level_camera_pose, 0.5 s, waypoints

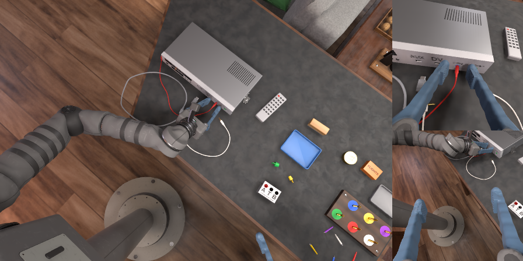R 99 613 -182, -40 66 64, 89 11 45, 124. L 67 886 258, 55 56 62, 75 0 -66, 34. Camera 947, 1 98 18, 100 -1 0
R525653204460566564589511545124 L517722315555556562575500434034

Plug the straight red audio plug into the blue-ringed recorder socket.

L507705304555555563575500434034
